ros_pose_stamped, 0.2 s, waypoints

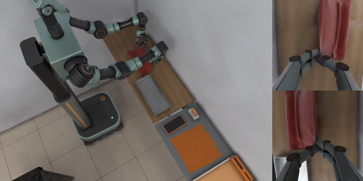R 592 -100 72, -12 20 -97, 99 0 -13, 0, tips 0 -7 146, 12 5 147, -12 4 147. L 593 94 71, -13 -20 -97, -99 1 13, 0, tips 0 7 146, 12 -4 147, -12 -4 147. Base. Camera 100 -859 1493, 17 39 -91, 89 -46 -3
right_pose: {position: {x: 0.5921, y: -0.1001, z: 0.0716}, orientation: {x: -0.707, y: -0.697, z: -0.028, w: 0.117}}
right_gripper: {position: 0.0000}
right_thumb: {thumb_x: 0.0000, thumb_y: -0.0073, thumb_z: 0.1462}
right_index: {index_x: 0.0115, index_y: 0.0048, index_z: 0.1472}
right_middle: {middle_x: -0.0115, middle_y: 0.0037, middle_z: 0.1466}
left_pose: {position: {x: 0.5926, y: 0.0938, z: 0.0710}, orientation: {x: 0.704, y: -0.699, z: 0.026, w: 0.120}}
left_gripper: {position: 0.0000}
left_thumb: {thumb_x: 0.0000, thumb_y: 0.0070, thumb_z: 0.1455}
left_index: {index_x: 0.0115, index_y: -0.0042, index_z: 0.1468}
left_middle: {middle_x: -0.0115, middle_y: -0.0045, middle_z: 0.1468}
base: {forward: 0.0000, left: 0.0000, turn_left: 0.000}

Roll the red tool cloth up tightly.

right_pose: {position: {x: 0.5922, y: -0.1006, z: 0.0715}, orientation: {x: -0.707, y: -0.697, z: -0.028, w: 0.116}}
right_gripper: {position: 0.0005}
right_thumb: {thumb_x: 0.0000, thumb_y: 0.0061, thumb_z: 0.1395}
right_index: {index_x: 0.0115, index_y: -0.0065, index_z: 0.1422}
right_middle: {middle_x: -0.0115, middle_y: -0.0047, middle_z: 0.1422}
left_pose: {position: {x: 0.5926, y: 0.0946, z: 0.0710}, orientation: {x: 0.704, y: -0.700, z: 0.026, w: 0.120}}
left_gripper: {position: 0.0002}
left_thumb: {thumb_x: 0.0000, thumb_y: -0.0050, thumb_z: 0.1400}
left_index: {index_x: 0.0115, index_y: 0.0048, index_z: 0.1428}
left_middle: {middle_x: -0.0115, middle_y: 0.0048, middle_z: 0.1428}
